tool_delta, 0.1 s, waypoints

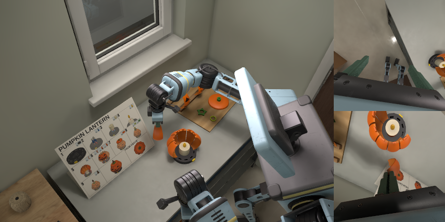R -49 1060 811, -2 100 2, 2 2 -100, 4. L 61 956 352, 0 100 0, -5 0 100, 110. Base. Camera 1262, 0 77 64, 100 1 0

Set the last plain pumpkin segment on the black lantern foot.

R501537496499500513496 L500500499500500500500 B500500500
